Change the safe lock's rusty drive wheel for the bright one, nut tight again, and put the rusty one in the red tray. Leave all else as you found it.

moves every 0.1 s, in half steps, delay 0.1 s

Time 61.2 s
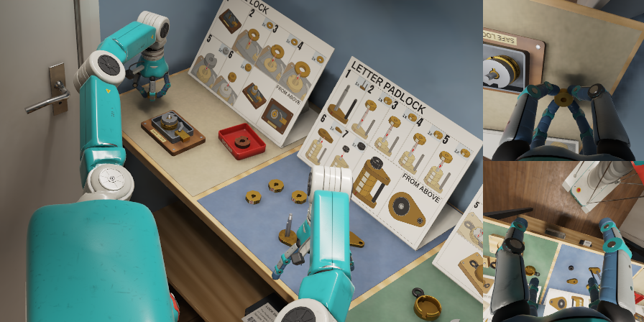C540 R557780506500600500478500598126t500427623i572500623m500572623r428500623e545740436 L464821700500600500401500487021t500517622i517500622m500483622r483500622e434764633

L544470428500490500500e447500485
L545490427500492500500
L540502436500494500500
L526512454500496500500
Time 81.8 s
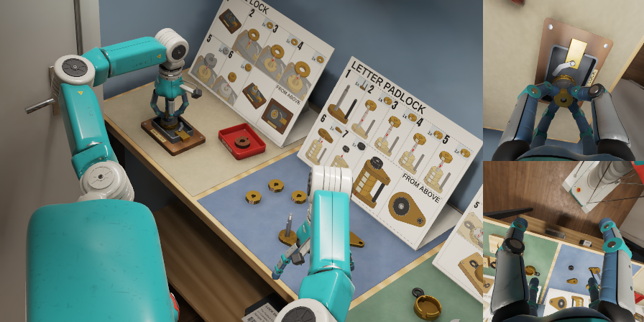C540 R556779506500600500478500598126t500427623i572500623m500572623r428500623e545739436 L476825680500600500497500400020t500517621i517500621m500484622r484500622e423767630

L500496500500520500500t500502500i501500500m500498500r498500500
L499496498502432499500t500503500i502500500m500497500r498500500e498504501
L499496498502390499500t500503499i503500499m500497499r497500499
L497498500500380500500
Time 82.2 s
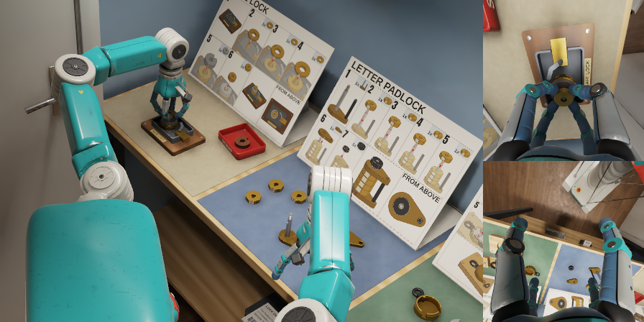C540 R556780506500600500478500598126t500427623i572500623m500572623r428500623e545739436 L476824680500600500501500400027t500521622i520500622m500480622r480500623e423767630

L499498498500380500500t500501500
L500498500502382499500t500501501i503500501m500497501r497500501e500502500
L499498498502380499500t500502501i503500501m500496501r497500501
L497496500502380499500t500502501r497500501
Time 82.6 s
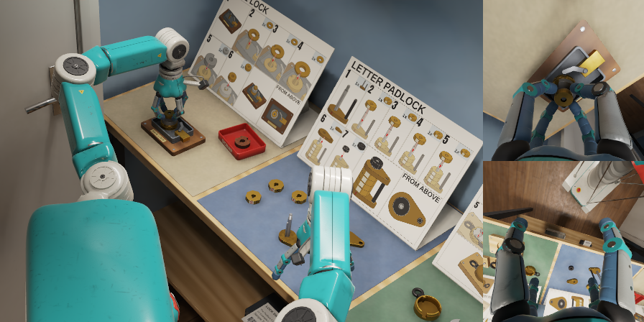C540 R557780506500600500478500598126t500427623i572500623m500572623r428500623e545740436 L476824680500600500579500439031t500523622i523500622m500478622r478500622e423767630

L497496500502380499500t500502501i502500501m500497501
L500498500500380500500t500502501i502500501r498500501e501502502
L500498500500382500500
L500498500502380499500
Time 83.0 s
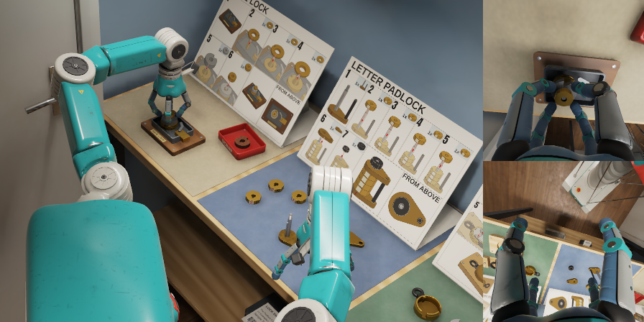C540 R556779506500600500478500598126t500427623i572500623m500572623r428500623e545739436 L476824680500600500597500523037t500525623i525500623m500475623r475500623e424766630

L499498498503380500500
L499496498502380499500e500500500
L499498498500380500500
L498498501500380500500
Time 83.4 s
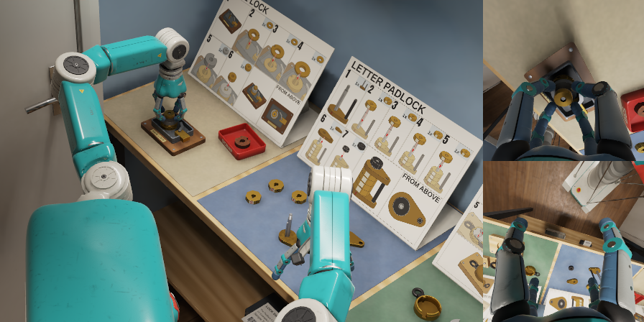C540 R557780506500600500478500598126t500427623i572500623m500572623r428500623e545739436 L476824680500600500542500591037t500525623i525500623m500475623r475500623e424765630

L500498500502380499500e501500502
L499498498502382499500
L499498498500380500500
L500498500500380500500
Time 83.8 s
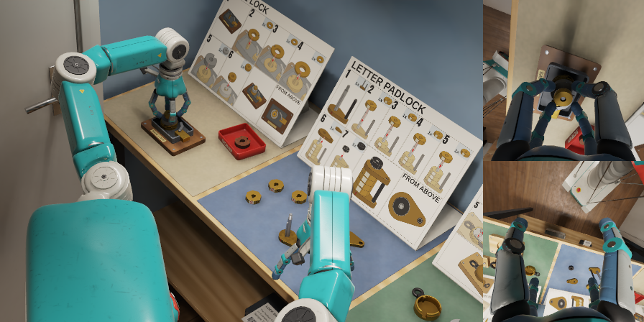C540 R556780506500600500478500598126t500427623i572500623m500572623r428500623e545739436 L476824680500600500456500590037t500525623i525500623m500475623r475500623e424765630

L500496500502380499500e500502500
L497496500502380499500t500496500i496500500m500504500r505500500
L497498500500380500500t500495500i495500500r506500500
L499498498500390500500t500495500m500505500
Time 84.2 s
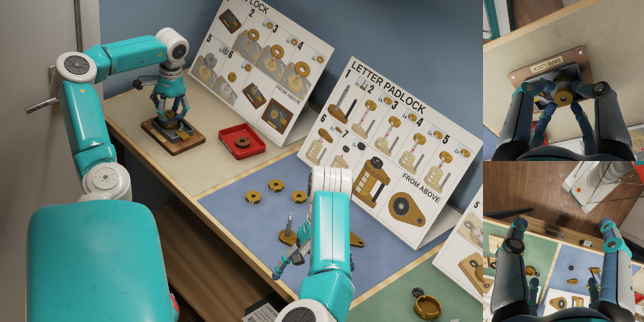C540 R557780506500600500478500598126t500427623i572500623m500572623r428500623e545740436 L476824680500600500402500521034t500524623i524500623m500476623r476500624e424764630

L500498500500430500500t500495500i495500500m500505500r506500499
Lt500495500i495500500m500505500
L500496500500496500500t500499500i499500500m500501500r502500500
Lt500485492i479500488m500520489r522500488
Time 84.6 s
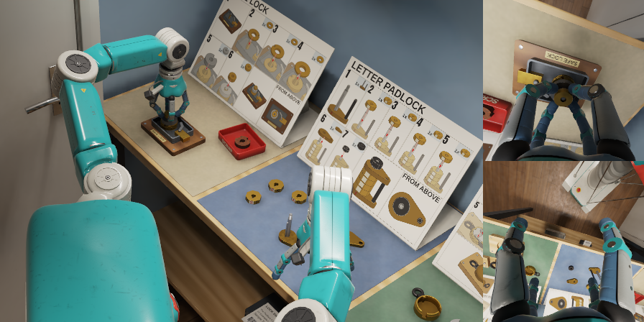C540 R556780506500600500478500598126t500427623i572500623m500572623r428500623e545739436 L476824680500600499402500479025t500519624i520500624m500480623r481500623e424764630

Lt500474482i464500473m500535473r537500472
Lt500471479i462500468m500537469r538500467
Lt500473481i464500471m500535472r536500470
Lt500473481i463500470m500536472r537500469
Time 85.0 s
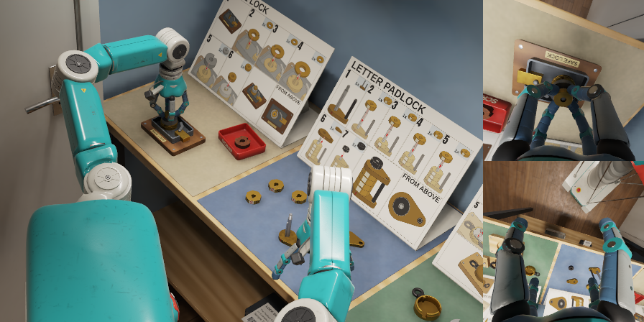C540 R556780506500600500478500598126t500427623i572500623m500572623r428500623e545740436 L476825680500600499402499479020t500517622i517500622m500483621r484500622e424764630

L502492499t500472479i462500468m500537469r538500467
Li462500467r539500466
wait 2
L502492499500548500500t500471478i461500466m500538468r539500465e498506501
L502492499500598500500e496510501
L502492499499616498500
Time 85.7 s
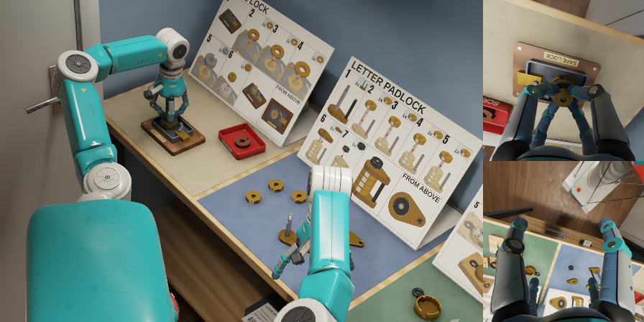C540 R556779506500600500478500598126t500427623i572500623m500572623r428500623e545739436 L476825680499600500400499503020t500517622i517500622m500483621r484500622e424765630

L502492499499618498500
L502492499500618500500
L502492499500616500500
L502492499500616500500e498506501
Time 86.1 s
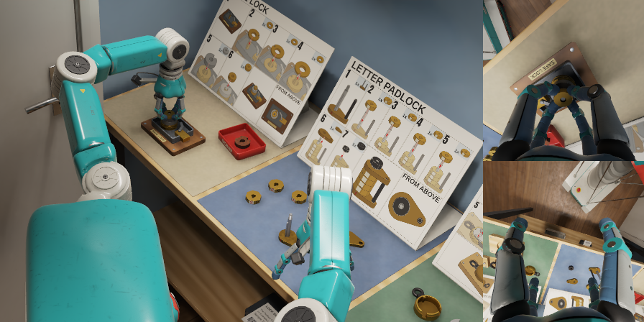C540 R556780506500600500478500598126t500427623i572500623m500572623r428500623e545739436 L476825680500600500438500578020t500517622i517500622m500483621r484500622e424765630

L502492499500616500500
L502492499498618501500
L500492497498616501500
L500492497500616500500
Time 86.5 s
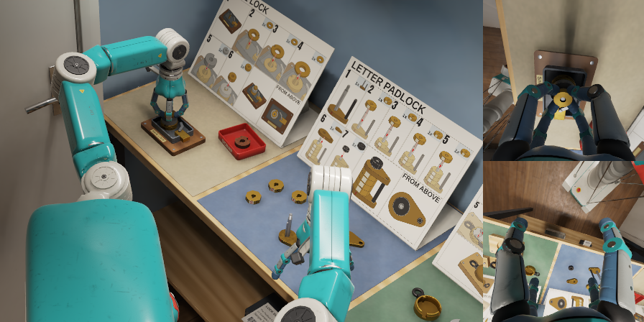C540 R556780506500600500478500598126t500427623i572500623m500572623r428500623e545739436 L477825680499600500520500598020t500516622i517500622m500483622r484500622e424765630

L499492498499618498500e496510501
L499492498500616500500
L499492498500616500500
L499492498498618501500
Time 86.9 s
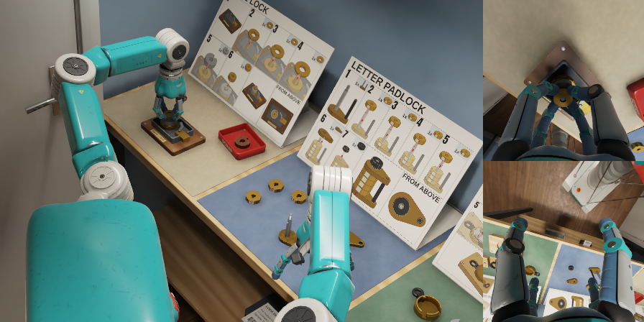C540 R556780506500600500478500598126t500427623i572500623m500572623r428500623e545739436 L476825680500600500587500548020t500516622i517500622m500483622r484500622e423766630

L500492500498616501500
L500492500500616500500e498508501
L500492500500612500500i461500465m500539466r540500464
L500492500500582500500
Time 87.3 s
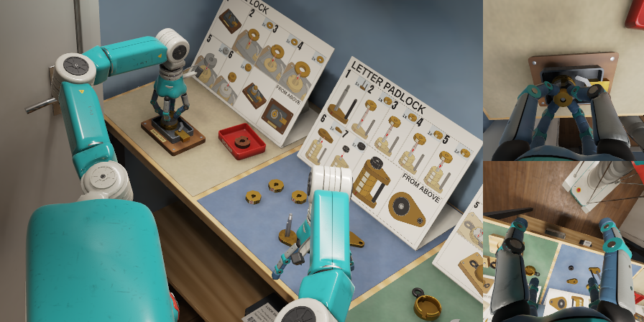C540 R556780506500600500478500598126t500427623i572500623m500572623r428500623e545739436 L476825680500600500594500465020t500516622i517500622m500483622r484500622e423767630

L500492500500554500500
L500492500500542500500
L500492500500538500500
L500492500500538500500
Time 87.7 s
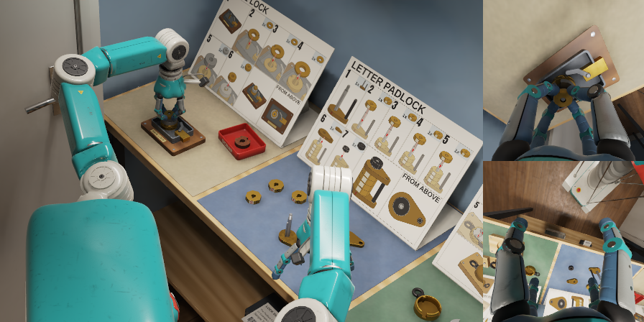C540 R556780506500600500478500598126t500427623i572500623m500572623r428500623e545739436 L476825680500600500571500430020t500516622i517500622m500483622r484500622e423767630

L500492500500536500500
L500492500500528500500
L500492500500520500500
L500492500500516500500
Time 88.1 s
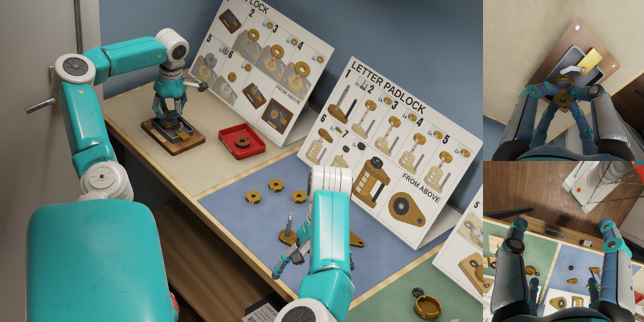C540 R556780506500600500478500598126t500427623i572500623m500572623r428500623e545739436 L476825680500600500554500416020t500516622i517500622m500483622r484500622e423766630

L499496498500498500500
hold
hold
hold
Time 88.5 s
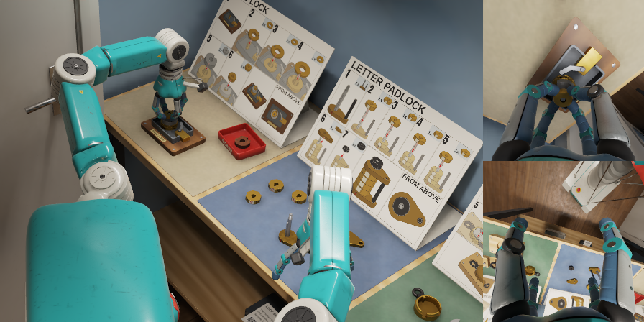C540 R557780506500600500478500598126t500427623i572500623m500572623r428500623e545739436 L476825680500600499555500417020t500516622i517500622m500483622r484500622e423766630

hold
Lt500477485i467500476m500532477r533500475
Lt500492496i487500494m500513494r513500494
Lt500501500i501500500m500499500r499500500
L499492498502502499500t500502500i502500500m500498500r498500500
L499484498t500503500i502500500m500497500r497500500
L499472498t500504500i503500500m500497500r497500500
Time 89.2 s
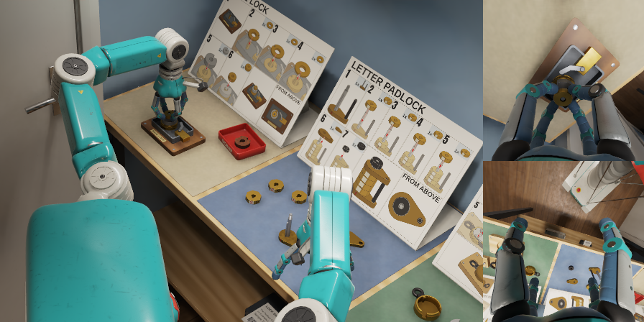C540 R557780506500600500478500598126t500427623i572500623m500572623r428500623e545739436 L476823680500600500555500416026t500519622i520500623m500479623r480500623e423766630

L496448495500498500500t500512500i512500500m500488500r486500500
L495424491500494500500t500516500i516500500m500484500r483500500
L491406471500478500500t500513500
L488402449500464500500i509500500m500492500e481502493
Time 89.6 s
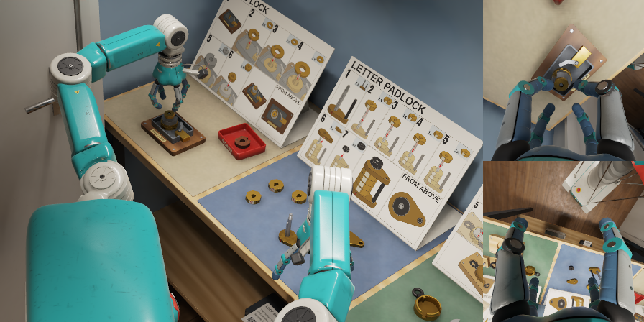C540 R557780506500600500478500598126t500427623i572500623m500572623r428500623e545739436 L476808676501600500561500421054t500534622i533500623m500466623r466500623e421765629

L482426433501462502500t500503500e467504486
L482452426500466500500t500502501e461494478
L485476439498476501500t500501501e468486478
L490490461498486501500e477488483
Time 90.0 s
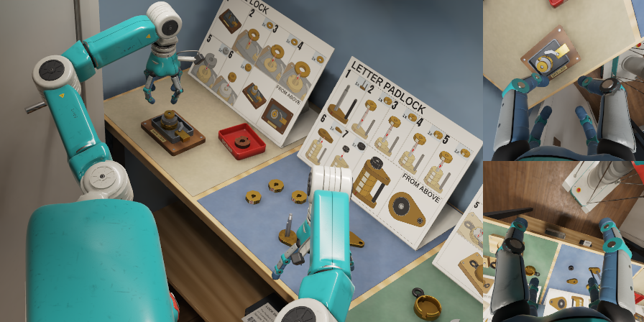C540 R556780506500600500478500598126t500427623i572500623m500572623r428500623e545739436 L472797662500600501578500437060t500538623i537500623m500464623r463500623e414765625

L496498483e489492491
L498498494m500499501
hold
hold
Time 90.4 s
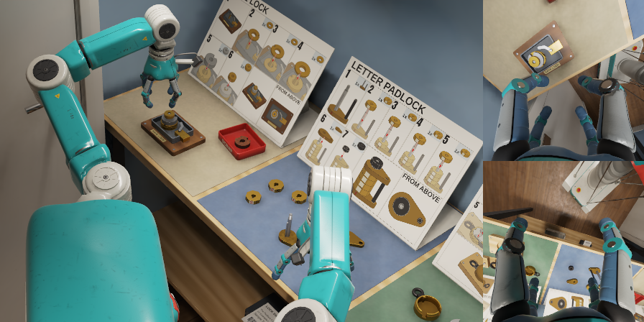C540 R557780506500600500478500598126t500427623i572500623m500572623r428500623e545739436 L472797660500600500580500439061t500537623i537500623m500462623r463500623e412764624

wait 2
L500500500
L498502501
hold
L497498500
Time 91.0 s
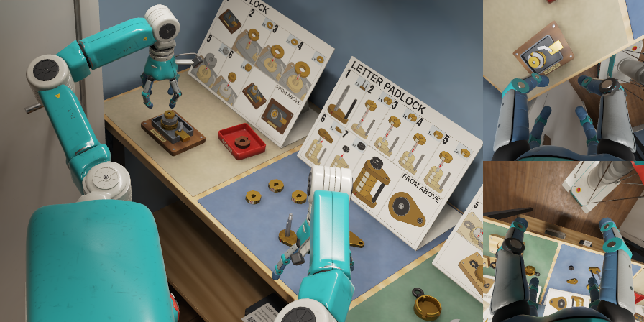C540 R557780506500600500478500598126t500427623i572500623m500572623r428500623e545739436 L472798660500600500579500439061t500537623i537500623m500462623r463500623e412764624

hold
hold
hold
hold
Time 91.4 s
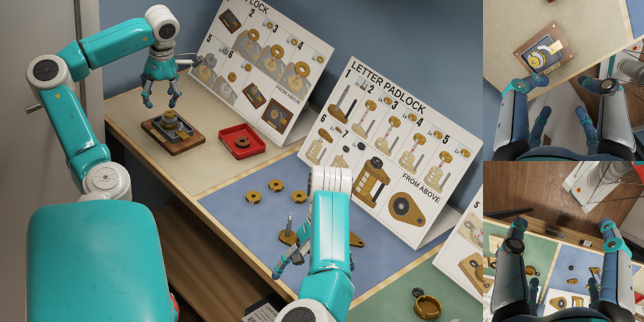C540 R557780506500600500478500598126t500427623i572500623m500572623r428500623e545739436 L472798660500600500579500439061t500537623i537500623m500462623r463500623e412764624

hold
hold
hold
hold
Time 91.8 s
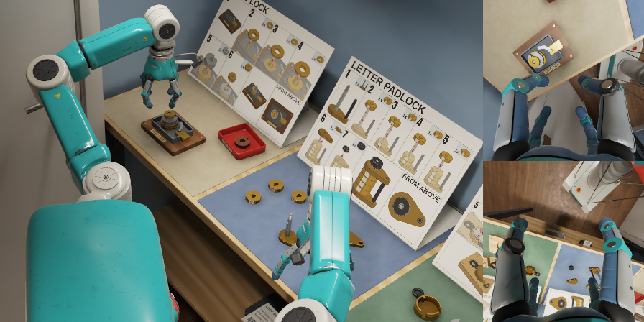C540 R557780506500600500478500598126t500427623i572500623m500572623r428500623e545739436 L472798660500600500579500439061t500537623i537500623m500462623r463500623e412764624

done
